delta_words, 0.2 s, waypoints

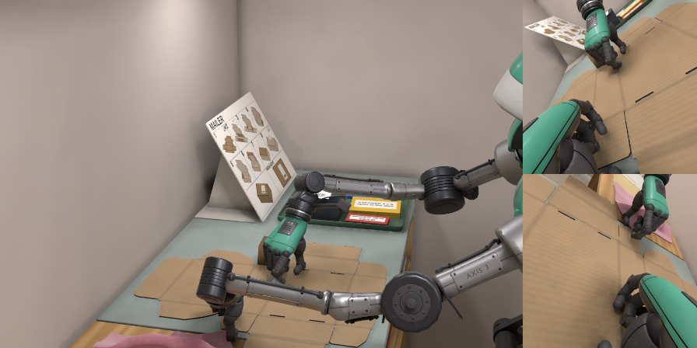R 54 736 1515, 0 100 1, -58 1 -81, 27, tips 16 18 107, 16 76 107, 6 43 74, -10 40 66, -21 39 60. L -57 733 1308, 2 98 21, -10 21 -97, 27, tips 16 -18 106, 16 -76 108, 6 -44 74, -10 -40 66, -22 -39 59. Base. Camera 736, 0 31 95, 100 1 0

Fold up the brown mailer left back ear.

R down 14 tipaway 0 close 1t500500500i500500500m500500500r500500500l500500501 L right 1 down 8 tipaway 0 open 1t501501500i500500500m500500500r500500500l500500500 B500500500
